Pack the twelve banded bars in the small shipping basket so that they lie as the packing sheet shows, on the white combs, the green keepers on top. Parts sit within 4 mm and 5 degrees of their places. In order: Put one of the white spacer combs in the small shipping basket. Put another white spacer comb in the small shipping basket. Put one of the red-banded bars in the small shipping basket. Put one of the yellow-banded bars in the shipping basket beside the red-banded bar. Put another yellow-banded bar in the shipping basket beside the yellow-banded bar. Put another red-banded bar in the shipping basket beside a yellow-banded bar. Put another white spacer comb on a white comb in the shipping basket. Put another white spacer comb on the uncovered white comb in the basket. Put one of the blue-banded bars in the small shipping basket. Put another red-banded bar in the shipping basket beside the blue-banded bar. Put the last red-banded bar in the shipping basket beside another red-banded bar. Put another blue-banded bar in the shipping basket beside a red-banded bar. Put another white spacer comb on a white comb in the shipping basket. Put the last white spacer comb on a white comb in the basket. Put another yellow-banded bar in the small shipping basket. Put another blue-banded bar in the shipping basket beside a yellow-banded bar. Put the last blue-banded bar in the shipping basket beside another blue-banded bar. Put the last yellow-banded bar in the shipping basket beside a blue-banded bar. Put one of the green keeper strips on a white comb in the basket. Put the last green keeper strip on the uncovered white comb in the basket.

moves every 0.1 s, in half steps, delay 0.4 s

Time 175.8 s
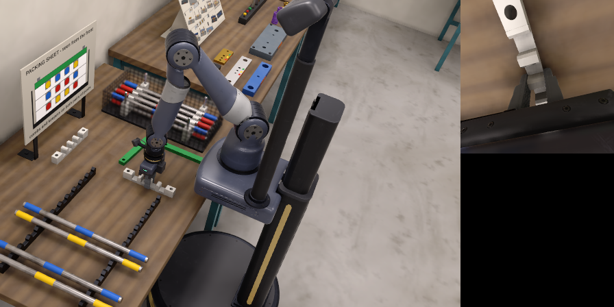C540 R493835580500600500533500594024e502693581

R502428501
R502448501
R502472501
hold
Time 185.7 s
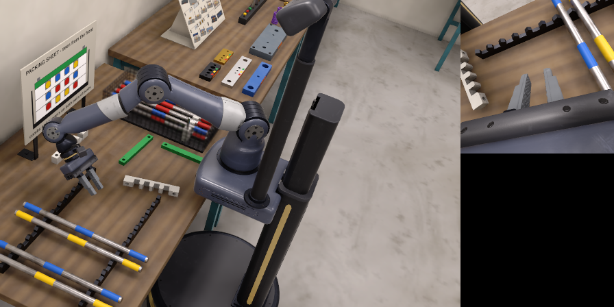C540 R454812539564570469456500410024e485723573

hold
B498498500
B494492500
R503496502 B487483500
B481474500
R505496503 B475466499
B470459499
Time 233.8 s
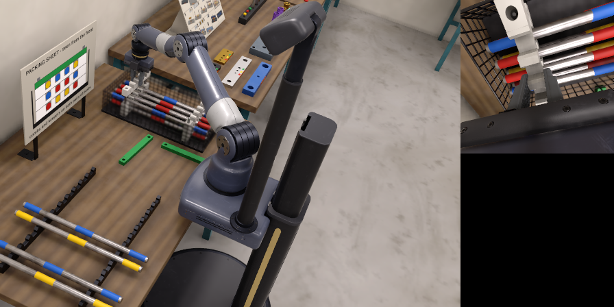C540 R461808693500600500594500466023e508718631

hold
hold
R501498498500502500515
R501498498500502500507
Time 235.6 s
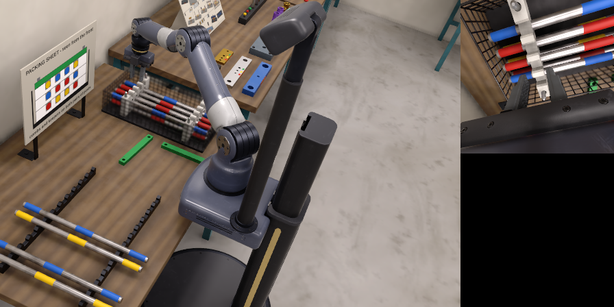C540 R461796688500600500595500469030e509710627

R494478393500472500500
R493486392498472499500
R493492392498474499500
R494496393499474502500
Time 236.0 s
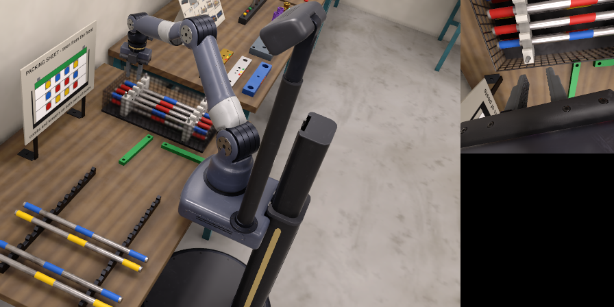C540 R460785669500600500599500485030e512694614

R494498393499472502500
R493502392498472499500
R493504392498472499500
R494504393500474500500
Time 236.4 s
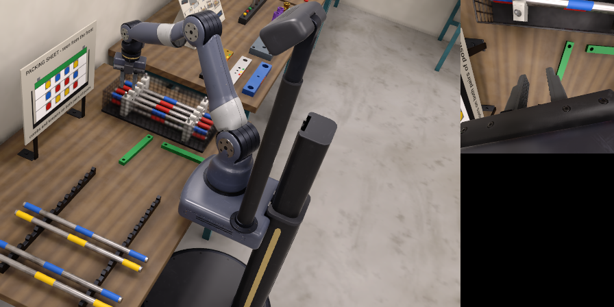C540 R458782645500600500600500505030e514684600

R494506393499474502500
R493508392497472500500
R493508395498472499500
R493508395500474500500
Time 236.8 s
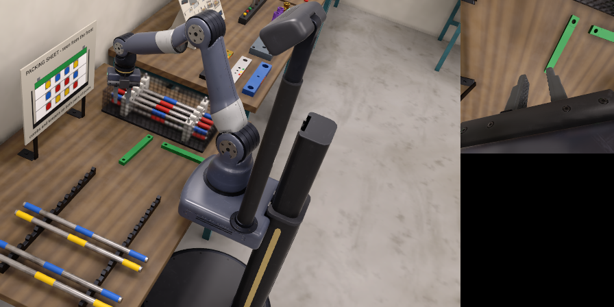C540 R456783622500600500596500526030e516678589

R494510393500474500500
R493512395499472502500
R494512393497472500500
R494512393498472499500
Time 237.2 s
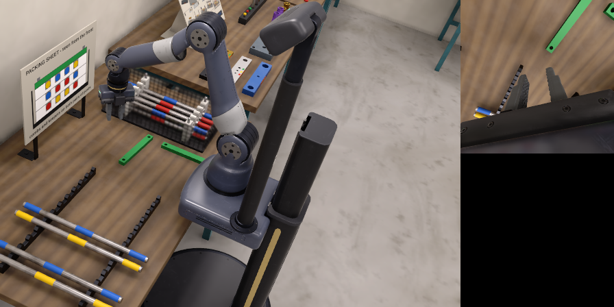C540 R454785599500600500589500546030e517675579

R493512395500472500500
R493514395499474502500
R495514396497474500500
R493516395498472499500
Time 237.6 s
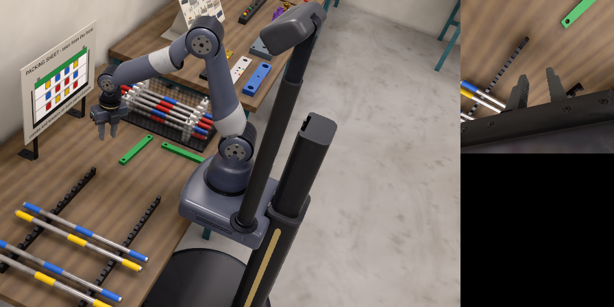C540 R453788576500600500578500563030e516674569

R493516395498472499500
R493514395499474502500
R494516398499474502500
R494516398497476500500
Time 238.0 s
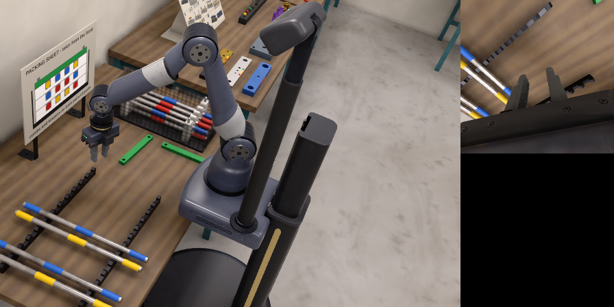C540 R451791553500600500563500578030e513675560

R494516398497478500500
R494516398500482500500
R496516404500488500500
R497514417497492500500
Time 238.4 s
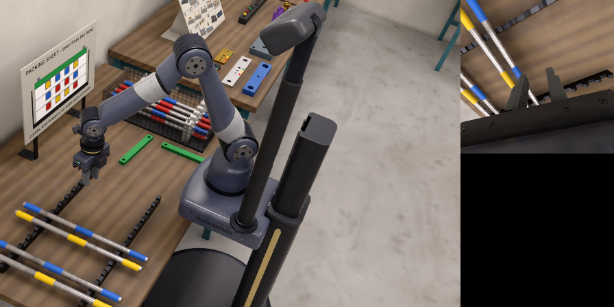C540 R449795530500600501546499589030e509679549

R497510439
R496506463
R500502486
R502498497500500500500
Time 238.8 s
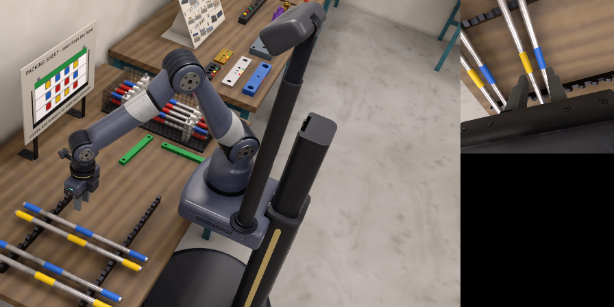C540 R448798508500600501535499594030e505684538

hold
hold
hold
hold
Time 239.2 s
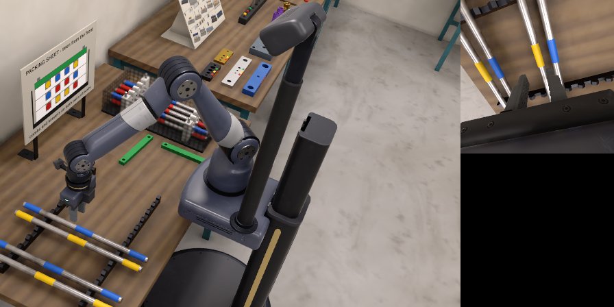C540 R447800501500600500535500594030e504687533

R502498504
R501498506
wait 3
R503514502
R504534501
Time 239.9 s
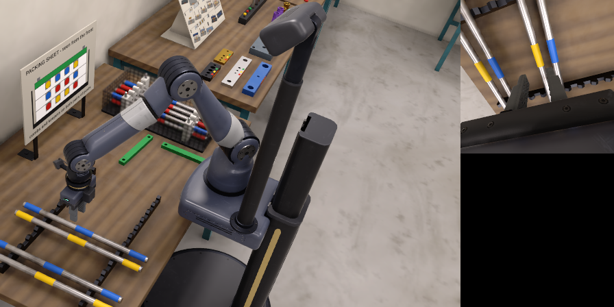C540 R447800501500600500534500594030e504687533

R503562500
R503582500
R502584501
R502574501
R502560501
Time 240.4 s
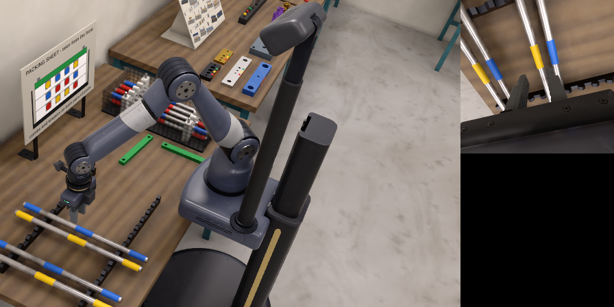C540 R447803502500600500534500594030e502689533

R502550501
R502538501
R502526501
R503512502
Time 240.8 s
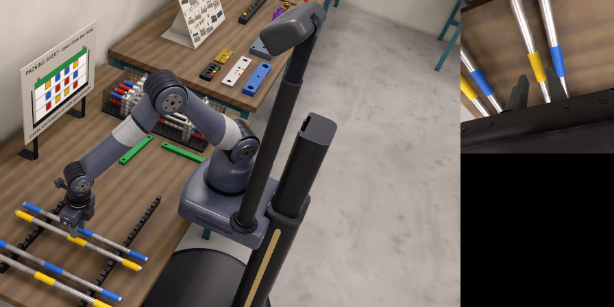C540 R447821501500600500534500594030e495698528

hold
R502498501
hold
hold
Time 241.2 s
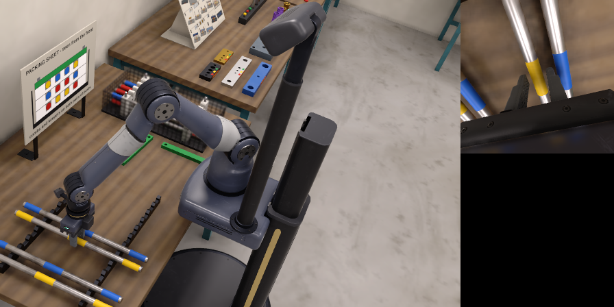C540 R447829501500600500534500594030e491704526

hold
R502498501500500500469
hold
hold
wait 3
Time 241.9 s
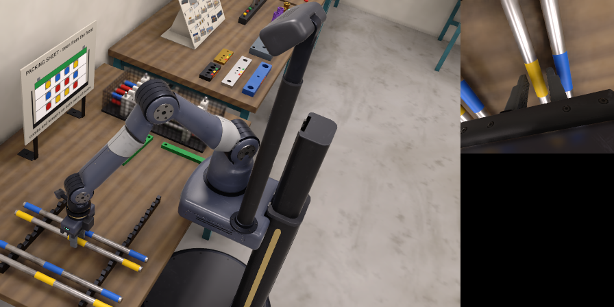C540 R448830501500600500534500594029e491704526

R502490501
R502472501
R500444500
R500418500
R500412500
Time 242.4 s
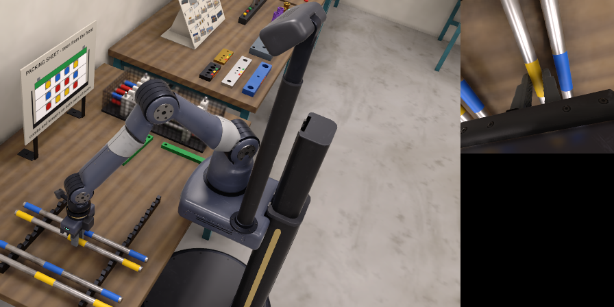C540 R448830501500600500534500594019e491704526

R502434501
R502464501
R502484501
hold
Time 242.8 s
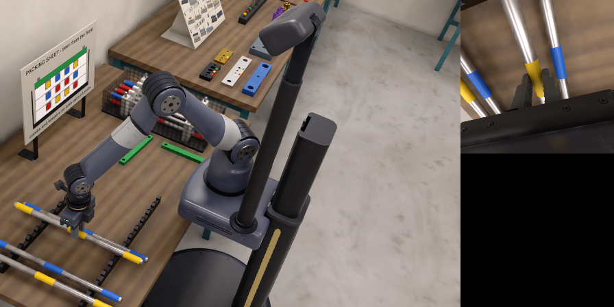C540 R447819501500600500534500594019e495698528

hold
hold
R502474501
R504452505
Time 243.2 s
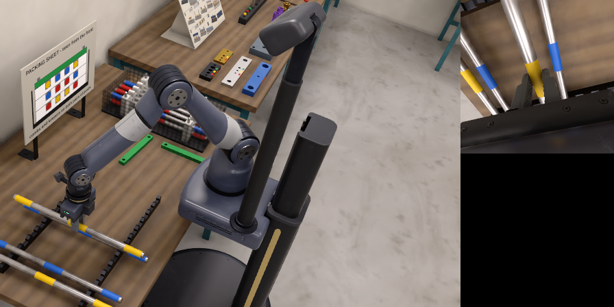C540 R447813501500600500534500594019e498693530

R506424519
R512408535
R517406556
R523420575
R527438587
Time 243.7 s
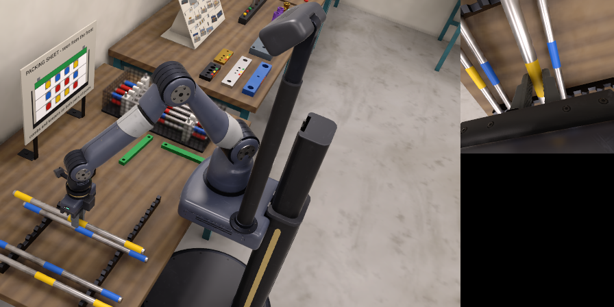C540 R448807502500600500534500594019e500691531

R529452594
R531462602
R531470605
R531478605
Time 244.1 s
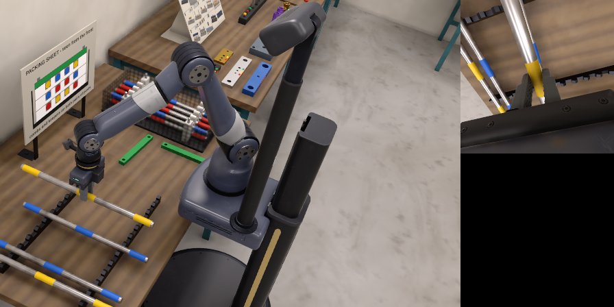C540 R451789515500600500534500594019e510680541

R530484604
R531490605
R533492609
R535494607
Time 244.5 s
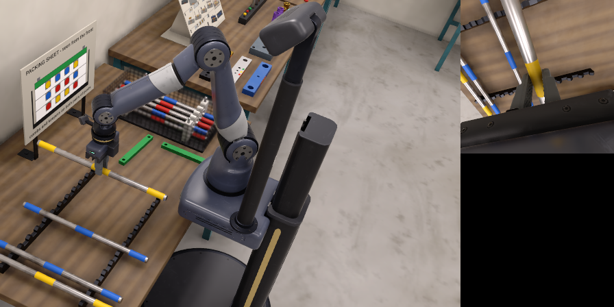C540 R457783534500600500534500594019e520672553

R537494604
R541494605
R544494604
R544494604
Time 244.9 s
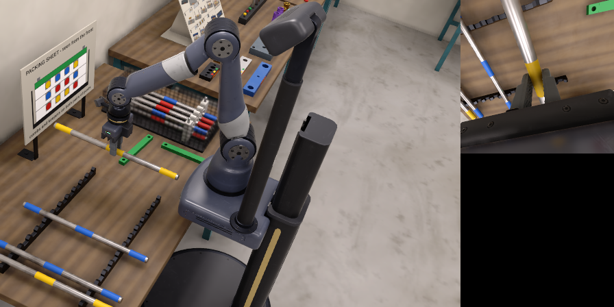C540 R464782559500600500534500594019e527669561

R544494602502500501500
R545494603
R546494601
R550496603
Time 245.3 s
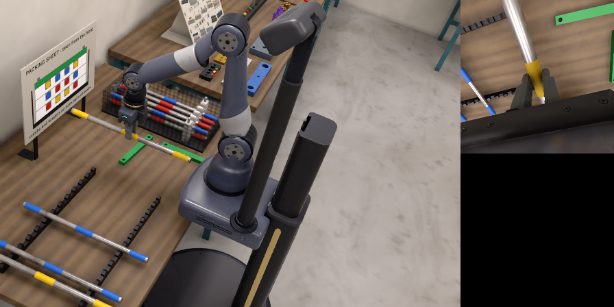C540 R473782581500600499534500594019e533667568

R551496602
R549496601
R549494601
R551494602
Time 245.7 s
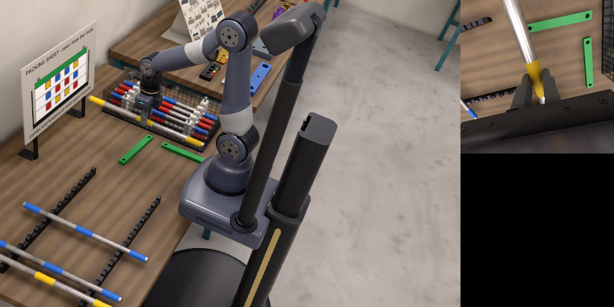C540 R483782603500600500534501594019e537666573

R552494600
R551496597
R551496597
R552494600
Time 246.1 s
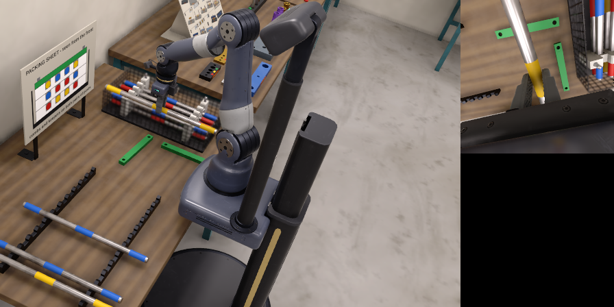C540 R493782624500600499534501594019e539667580

R551494597
R549496591
R546496581
R532494559
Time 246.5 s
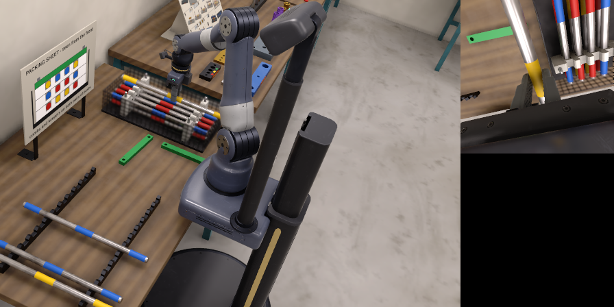C540 R504782645500600499534501594019e539669590

R521494537
R508494516
hold
hold
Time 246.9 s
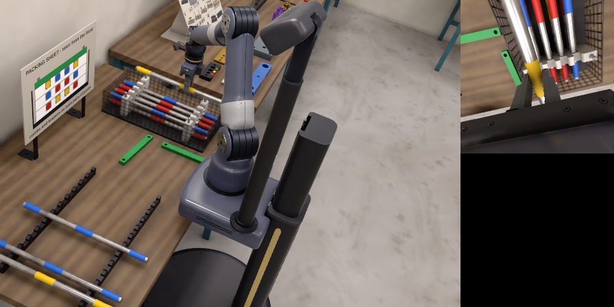C540 R514782664500600499534501594019e541673601

hold
hold
hold
R501494496
R499494494
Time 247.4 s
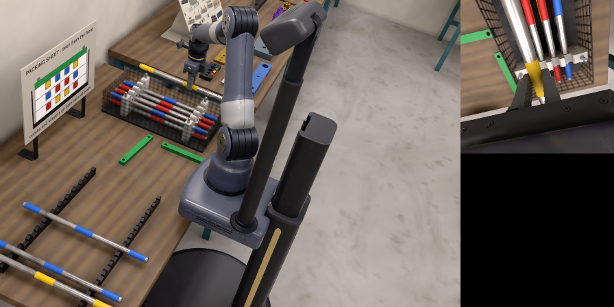C540 R516782667500600500534500594019e541675604

hold
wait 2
R486496500
R467500501
R442510503
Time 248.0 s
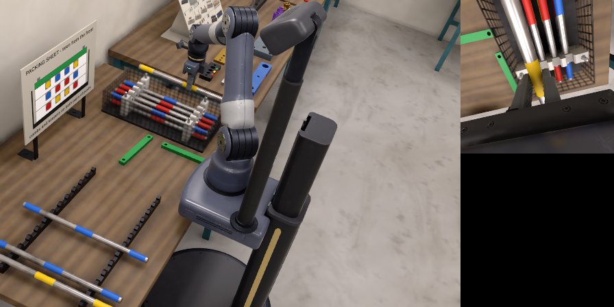C540 R516782667500600500534500594019e541675603

R422520504
R413536505
R421548505
R442560503
R464566502
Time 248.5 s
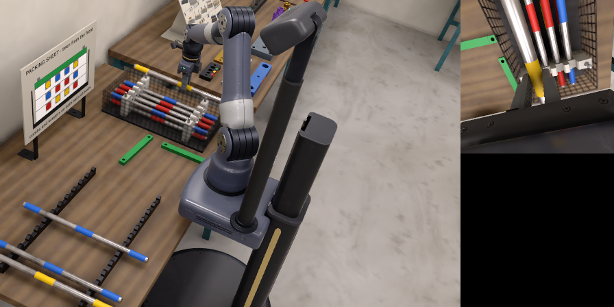C540 R509784667500600500534500594019e538676606

R486562500
R498554499
R502546497
R504540498
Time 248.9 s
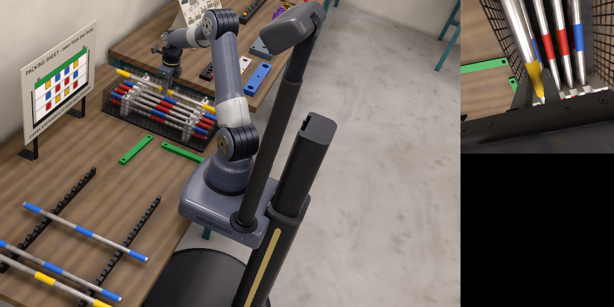C540 R492796669500600500534500594019e527685613

R503530500
R504520498
R502506497
hold
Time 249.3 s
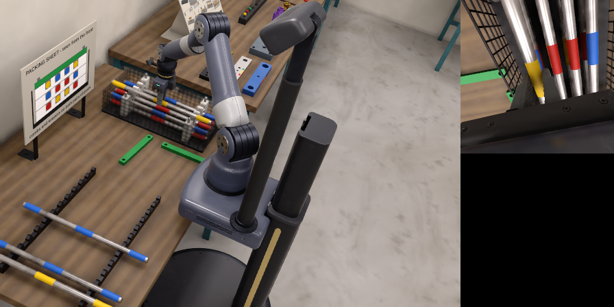C540 R490810669500600500534500594019e522692619

hold
R501502498500500500514
R501502498500500500508
hold
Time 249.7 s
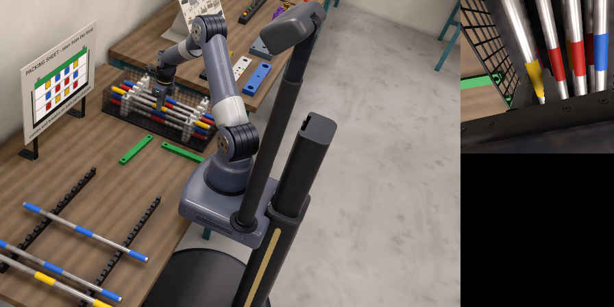C540 R490815669500600500534500594019e521695621

hold
hold
hold
R501480498
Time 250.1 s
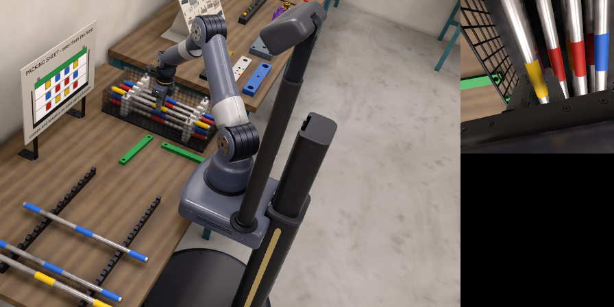C540 R490816669500600500534500594029e520695621

R501460496
R494450477
R489448453
R482456424
R479468405
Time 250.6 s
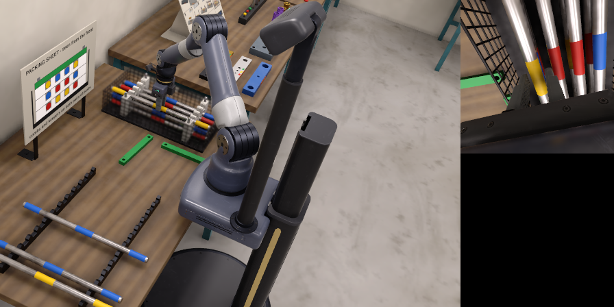C540 R490813669500600500534500594027e521694621

R476478395
R474484394
R475490392
R475492392
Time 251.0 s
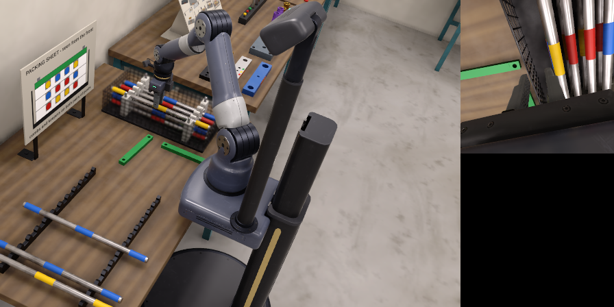C540 R487803656500600500534500594027e522686611

R475494392
R474496391
R474496394
R474498394
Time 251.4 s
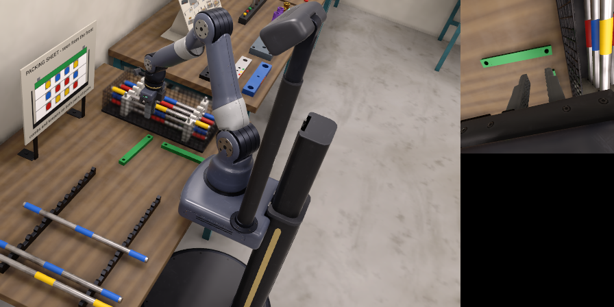C540 R481801633500600501534499594027e521678598

R474498394
R475498392
R474498391
R474500391
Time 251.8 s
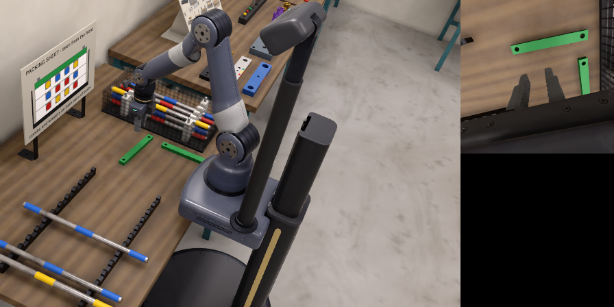C540 R475800610500600501534499594027e520675586

R474500394
R474500394497502500500
R473500393
R474500391
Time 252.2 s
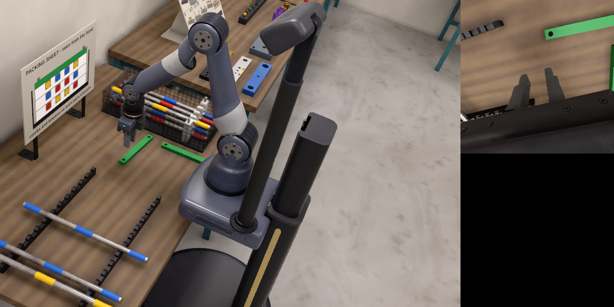C540 R470800587500600501534499594027e518673575

R474500391
R473500393
R473500393
R474498394
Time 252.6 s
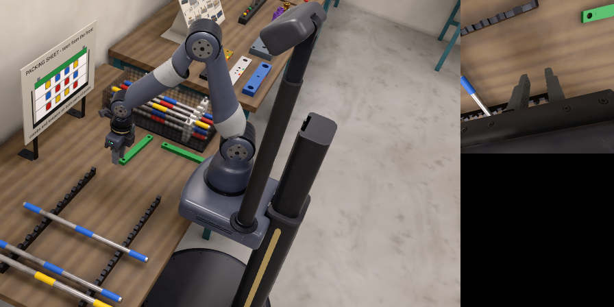C540 R464800564500600501535499594027e515674565

R474498394
R473498396
R475500400
R479500412
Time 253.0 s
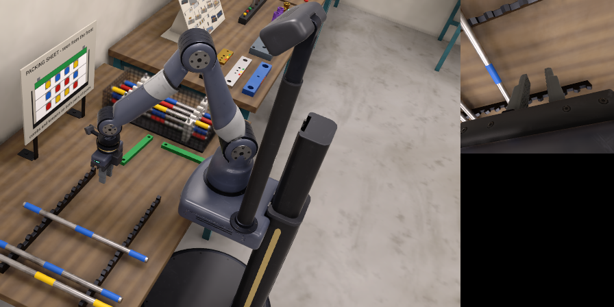C540 R459800540500600501535499594027e512676554

R486500436
R492498463
R497498483
hold
